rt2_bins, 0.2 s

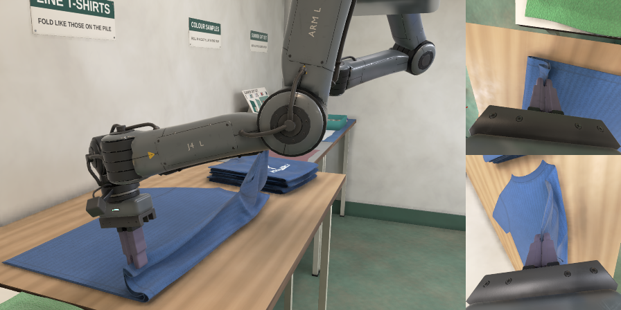R 310 -223 203, 50 1 -87, -87 -1 -50, 5. L 385 260 58, -21 0 -98, 98 0 -21, 4. Base. Camera -89 853 423, 41 -89 -21, -91 -42 0

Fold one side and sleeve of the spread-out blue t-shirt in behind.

0 125 128 126 129 126 128 255 128 128 128 128 128 128 247 128 128 128
